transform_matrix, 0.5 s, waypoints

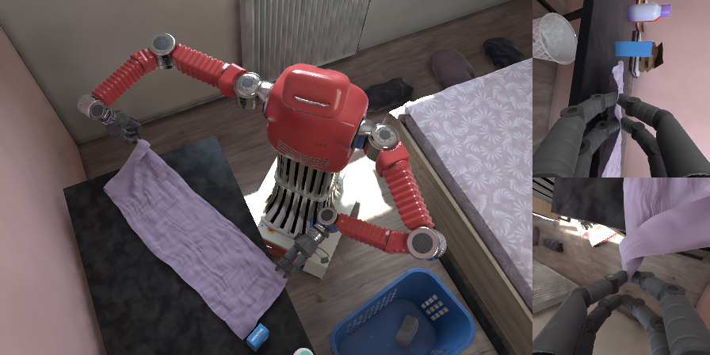R 289 -619 806, -30 36 -88, 85 -33 -42, 0, tips 19 3 145, 18 13 148, -18 5 148, -18 -5 149. L 537 112 805, 92 -32 -25, 23 -8 97, 0, tips 18 0 146, 18 -10 147, -18 -6 147, -18 4 147. Camera 992 244 2355, -43 -19 -88, -43 90 2
right matrix: 0.438 0.848 -0.299 0.289 0.875 -0.326 0.358 -0.619 0.206 -0.418 -0.885 0.806; gripper: 0.000; thumb: 0.019 0.003 0.145; index: 0.018 0.013 0.148; middle: -0.018 0.005 0.148; ring: -0.018 -0.005 0.149
left matrix: 0.327 0.233 0.916 0.537 0.945 -0.081 -0.317 0.112 0.000 0.969 -0.247 0.805; gripper: 0.000; thumb: 0.018 0.000 0.146; index: 0.018 -0.010 0.147; middle: -0.018 -0.006 0.147; ring: -0.018 0.004 0.147

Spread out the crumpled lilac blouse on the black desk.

right matrix: 0.483 0.785 -0.388 0.257 0.834 -0.278 0.477 -0.609 0.266 -0.554 -0.789 0.768; thumb: 0.019 0.012 0.140; index: 0.018 -0.007 0.138; middle: -0.018 -0.017 0.136; ring: -0.018 0.017 0.136
left matrix: 0.327 0.232 0.916 0.505 0.945 -0.081 -0.317 0.123 0.000 0.969 -0.246 0.754; gripper: 0.001; thumb: 0.018 -0.024 0.130; index: 0.018 0.028 0.122; middle: -0.018 0.030 0.122; ring: -0.018 -0.033 0.121
